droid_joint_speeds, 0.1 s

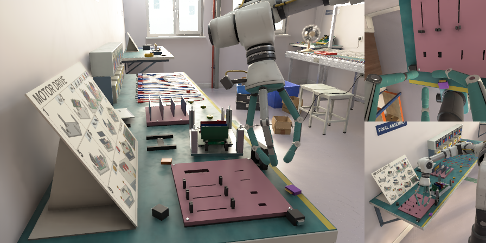R joints 67 50 -81 109 -94 66 6, 434 -45 95, 0 40 -92, -65 -70 -30, 32, tips 0 -23 200, 19 11 200, -20 12 199. Torso joints 421. Base. Camera 762 423 361, -25 -91 -32, -96 27 -1

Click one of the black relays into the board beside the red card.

[-0.05, -0.23, -0.01, -0.09, -0.05, -0.12, -0.90, 0.81, 0.000, 0.000, 0.000, 0.000, 0.000, 0.000, 0.000, 0.000, 0.000, 0.000, 0.000, 0.000, 0.00]
